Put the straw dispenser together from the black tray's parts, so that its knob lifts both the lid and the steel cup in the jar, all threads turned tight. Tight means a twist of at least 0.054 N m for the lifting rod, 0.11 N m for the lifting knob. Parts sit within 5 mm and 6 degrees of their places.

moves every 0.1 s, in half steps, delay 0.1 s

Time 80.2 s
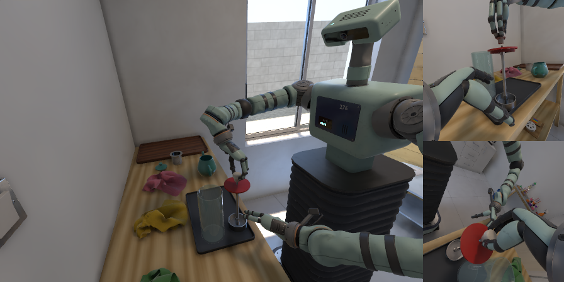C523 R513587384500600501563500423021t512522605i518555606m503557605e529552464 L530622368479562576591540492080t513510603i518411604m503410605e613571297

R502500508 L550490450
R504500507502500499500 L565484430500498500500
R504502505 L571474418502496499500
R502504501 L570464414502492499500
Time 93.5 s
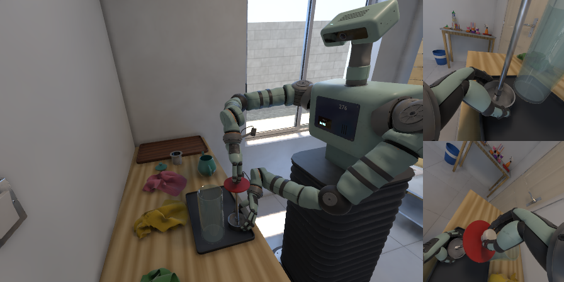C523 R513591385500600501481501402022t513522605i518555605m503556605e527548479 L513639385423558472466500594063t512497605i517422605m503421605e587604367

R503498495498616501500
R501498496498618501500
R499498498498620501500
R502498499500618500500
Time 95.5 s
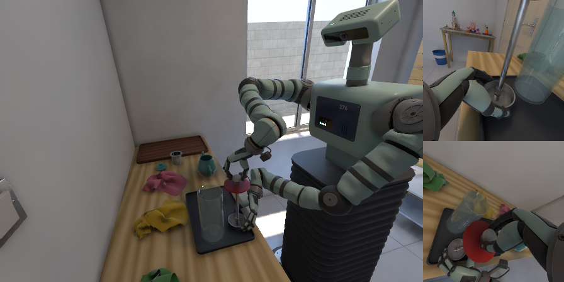C523 R512591384500600500406500535030t513518605i518560606m503560605e534528449 L513639385423558472466500594063t512497605i517422605m503421605e587604367

hold
hold
hold
R502498501500496500500
R502498501500476500500
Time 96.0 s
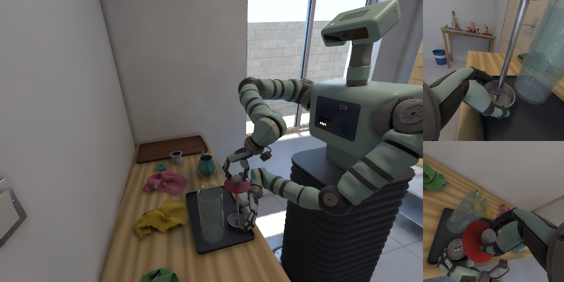C523 R512591384500600500406500535038t512514605i518565606m503564605e534528449 L513639385423558472466500594063t512497605i517422605m503421605e587604367

R502496501500450500500
R504496501500418500500
R504498501500396500500
R502498501498386501500
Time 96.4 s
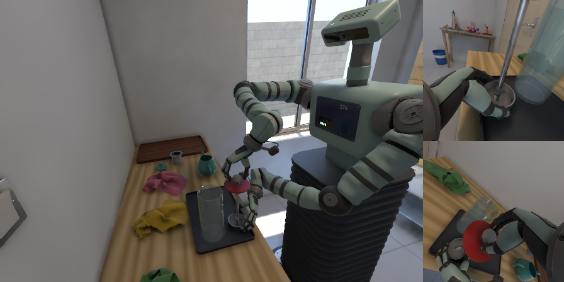C523 R513591384500600500401500488038t512514605i518565606m503564605e530532458 L513639385423558472466500594063t512497605i517422605m503421605e587604367

R503498503498382501500
R505496503501382502500
R504496501500384500500
R502498499498384501500
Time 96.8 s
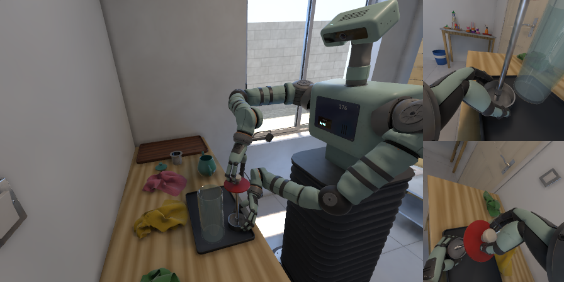C523 R513591385500600501446501416038t512514605i518565606m503564605e527543477 L513639385423558472466500594063t512497605i517422605m503421605e587604367

R500498500498384501500
R502498499499382498500
R502496501499382498500
R504496501500382500500
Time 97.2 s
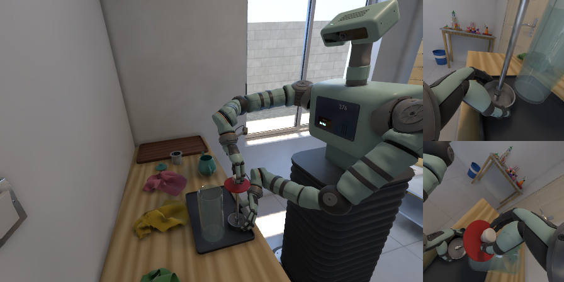C523 R513591385500600501531501405038t512514605i518565606m503564605e527551476 L513639385423558472466500594063t512497605i517422605m503421605e587604367

R504498499500386500500
R504496499501406502500
R504496501501432502500e532488411
R505496503501464502500
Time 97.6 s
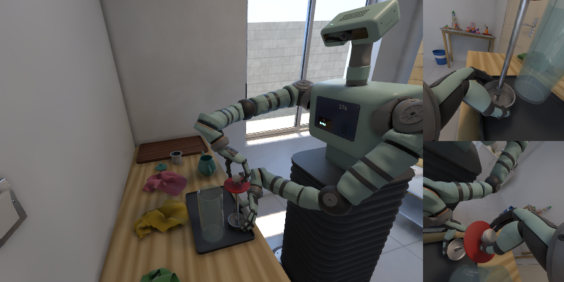C523 R513591385500600499588499453038t512514605i518565606m503564605e531550455 L513639385423558472466500594063t512497605i517422605m503421605e588604367

hold
hold
hold
Rt500505500i500496500m500498501
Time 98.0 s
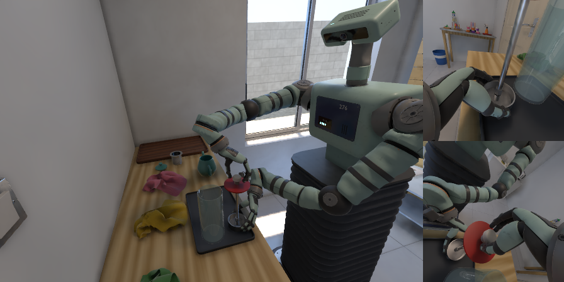C523 R513591385500600499592499462038t512514605i518565606m503564605e534550449 L513639385423558472466500594063t512497605i517422605m503421605e587604367

Rt500507500i500494500m500495500
Ri500494500
Rt500506500i500494500m500494500
Rt500505500i500494500m500495500
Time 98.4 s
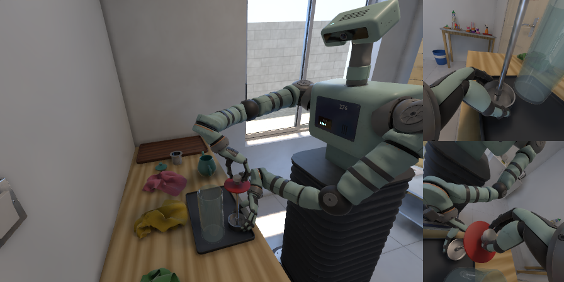C523 R513591385500600499592500461028t513519605i518560606m503561605e534550449 L513639385423558472466500594063t513497605i517422605m503421605e587604367

Rt500500499m500495500
Rt500504499i500497499m500499499
Rt501511497i500494498m500498499
Rt502518495i500491497m500497498
Rt502518495i500489497m500496499
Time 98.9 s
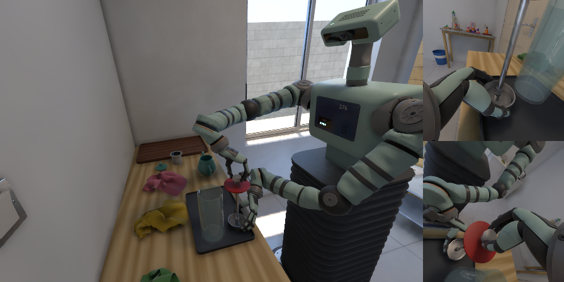C523 R513591385500600499592500461024t513520605i518556606m503557605e534550449 L513639385423558472466500594063t513497605i517422605m503421605e587604367

R502498501500504500500m500495498
R502496501500524500500i499489497
R504496501500550500500
R502498501500582500500
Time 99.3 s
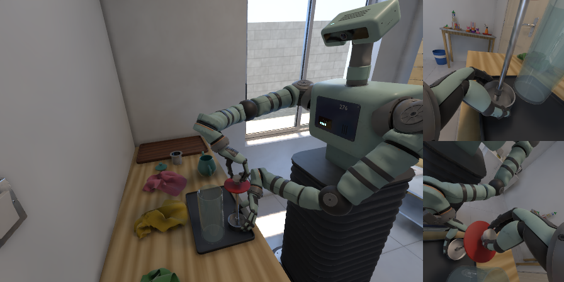C523 R513591385500600500586500450022t513522604i518556605m503557605e533551452 L513639385423558472466500594063t513497605i517422605m503421605e587604367

R502498501500606500500
R502496501498616501500
R502496499498618501500
R503498497498616499500
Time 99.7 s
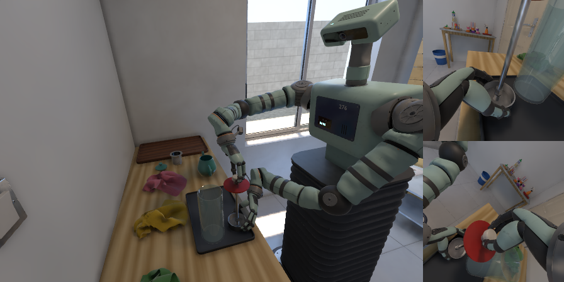C523 R513591385499600501525501403022t513522604i518556605m503557605e528555473 L513639385423558472466500594063t513497605i517422605m503421605e587604367

R503498497498616499500e495468525
R503496497498616499500
R501496498498618501500
R501498496498618501500
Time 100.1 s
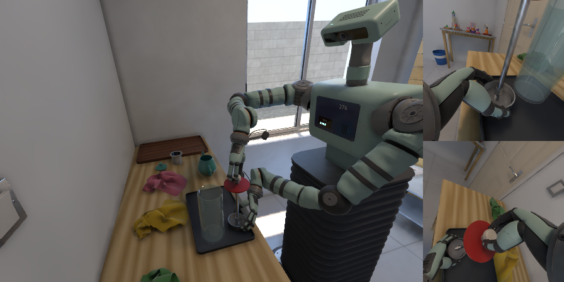C523 R513591385500600500442501419022t513522604i518556605m503557605e527548479 L513639385423558472466500594063t512497605i517422605m503421605e587604367

R501498496498618501500
R499496498500618500500
R500498500502614499500
R502496501502594499500
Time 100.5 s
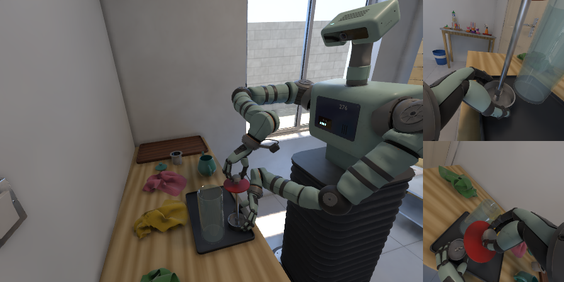C523 R512591384500600499401500483022t513522604i518556605m503557605e528539463 L513639385423558472466500594063t512497605i517422605m504421605e587604367

R502496501502568499500
R502496501500536500500
R502496501501512502500
hold
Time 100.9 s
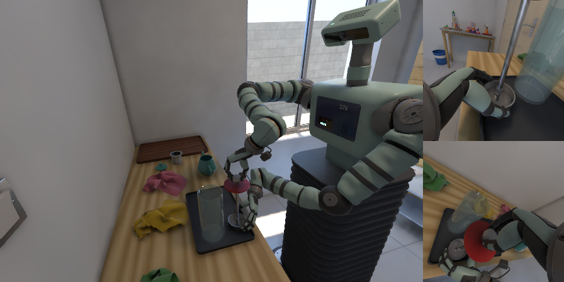C523 R512591384500600499406500535022t513522604i518556605m503557605e533532450 L513639385423558472466500594063t512497605i518422605m504421605e587604367

hold
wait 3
R504496499
hold
hold
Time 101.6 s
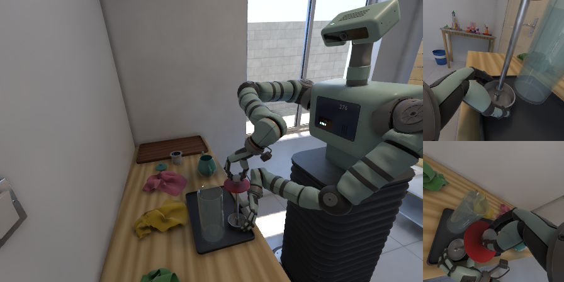C523 R512591384499600500406499535022t513522604i518556605m503557605e533532449 L513639385423558472466500594063t512497605i518422605m504421605e587604367

hold
Rt501508498i499494498m501498499
Rt499500500i500499500m500499500
Rt500499500i500501500m500501500
Rt500499500i500502500m500502500
Rt500499500i500502500m500503500
Rt500498500i500503500m500503500
Rt500494500i500507500m500506500
Ri500506500m500504500
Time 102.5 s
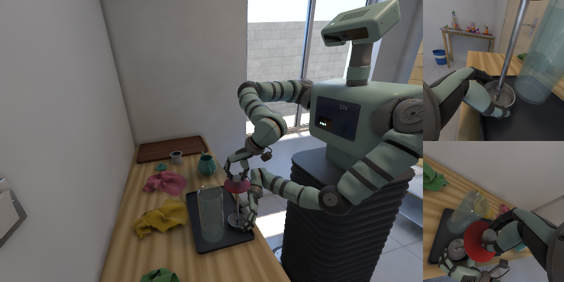C523 R512591384499600500406499535029t512519604i518560606m503561605e534531449 L513639385423558472466500594063t512497605i517422605m504421605e587604367

hold
hold
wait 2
R502498501500488500500
R502498501500464500500
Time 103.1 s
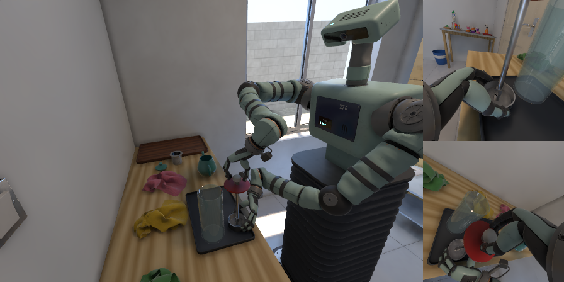C523 R512591384499600500406499535038t512514604i518565606m503564605e534531449 L513639385423558472466500594063t512497605i517422605m504421605e587604367

R502496501500434500500
R503498503500406500500
R503498503500388500500
R505496503500384500500
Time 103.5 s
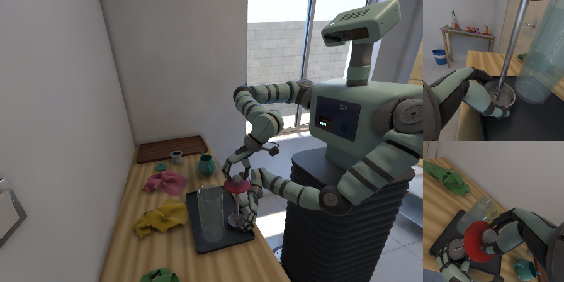C523 R513591384500600500401500489038t512514604i518565606m503564605e529538461 L513639385423558472466500594063t512497605i517422605m504421605e587604367

R504496501500382500500
R504496501498382501500
R502498501498382501500
R501498502500384500500
